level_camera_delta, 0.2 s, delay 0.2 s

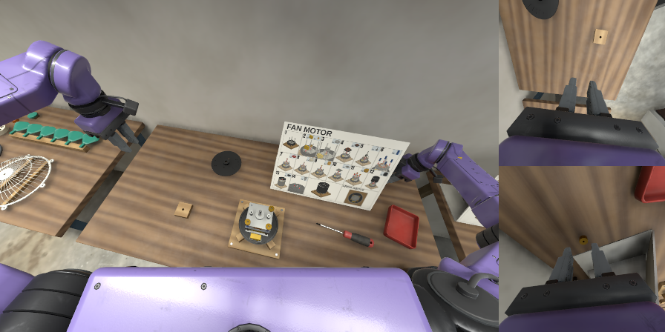R 582 659 365, -25 96 11, -45 -1 -89, 36. L -347 386 323, 1 100 0, -26 0 -97, 23. Base. Head 0 57. Camera 713, 0 84 54, 100 0 0

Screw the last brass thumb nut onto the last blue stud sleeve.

R500516499501500500500 L500500500 B500500500 E500499
